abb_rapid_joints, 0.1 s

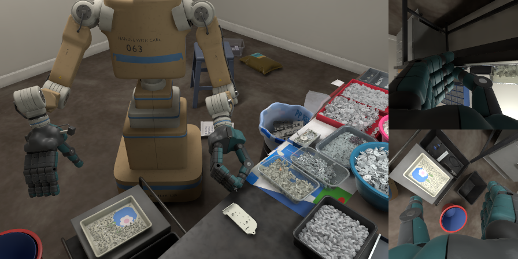R joints 37 27 97 38 -101 31, 647 -251 690, 34 22 -91, 92 -25 29, 156, tips 0 -96 181, 43 93 184, 14 93 184, -14 93 184, -43 93 184. L joints 27 19 105 -1 -65 -69, 731 321 740, 86 15 -49, -16 99 3, 0, tips 0 10 178, 43 -9 182, 14 -9 182, -14 -9 182, -43 -9 182. Torso joints 289. Camera 1357 188 1457, -78 1 -63, 1 100 0
T_ROB_R: MoveAbsJ [37.4,26.7,97.3,38.1,-100.7,31.3], vmax, fine, tool0;
T_ROB_R: g_MoveTo 156.4;
T_ROB_R: Set_thumb [0.0,-95.9,180.6];
T_ROB_R: Set_index [42.7,93.0,183.6];
T_ROB_R: Set_middle [14.2,93.0,183.6];
T_ROB_R: Set_ring [-14.2,93.0,183.6];
T_ROB_R: Set_little [-42.7,93.0,183.6];
T_ROB_L: MoveAbsJ [26.7,18.8,105.3,-0.9,-65.0,-69.4], vmax, fine, tool0;
T_ROB_L: g_MoveTo 0.0;
T_ROB_L: Set_thumb [0.0,10.1,178.3];
T_ROB_L: Set_index [42.7,-8.7,181.8];
T_ROB_L: Set_middle [14.2,-8.7,181.8];
T_ROB_L: Set_ring [-14.2,-8.7,181.8];
T_ROB_L: Set_little [-42.7,-8.7,181.8];
Set_torso [289.2];

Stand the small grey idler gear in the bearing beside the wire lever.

T_ROB_R: Set_thumb [0.0,-95.8,180.6];
T_ROB_R: Set_index [42.7,92.8,183.7];
T_ROB_R: Set_middle [14.2,92.8,183.7];
T_ROB_R: Set_ring [-14.2,92.8,183.7];
T_ROB_R: Set_little [-42.7,92.8,183.7];
T_ROB_L: MoveAbsJ [26.8,19.0,105.4,-0.8,-65.1,-69.4], vmax, fine, tool0;
T_ROB_L: g_MoveTo 0.2;
T_ROB_L: Set_thumb [0.0,8.8,177.9];
T_ROB_L: Set_index [42.7,-8.4,181.7];
T_ROB_L: Set_middle [14.2,-8.4,181.7];
T_ROB_L: Set_ring [-14.2,-8.4,181.7];
T_ROB_L: Set_little [-42.7,-8.4,181.7];
